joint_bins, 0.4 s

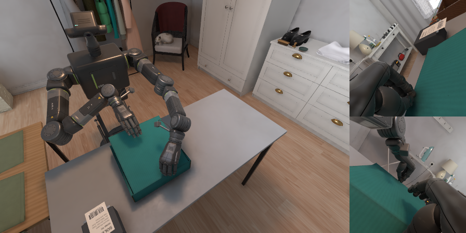R joints 79 21 -72 124 16 -103 75, 503 -8 147, 42 3 -91, 90 6 42, 96, tips 14 -16 120, 21 105 124, 4 106 125, -13 106 122, -28 104 102. L joints 90 7 -67 30 104 -49 -47, 749 14 93, 18 -25 -95, -55 78 -31, 0, tips 14 -46 122, 22 -52 126, 4 -51 125, -13 -51 122, -28 -52 110. Torso joints 190. Base. Camera 1069 -138 782, -59 39 -71, 56 83 -1

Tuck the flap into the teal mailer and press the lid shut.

128 128 128 128 128 128 128 255 128 128 128 128 128 128 128 128 128 128 128 128 128 128 128 127 128 129 128 128 129 126 0 128 129 128 129 128 128 128 128 128 128 128 128 128 128 128 128 128 128 128
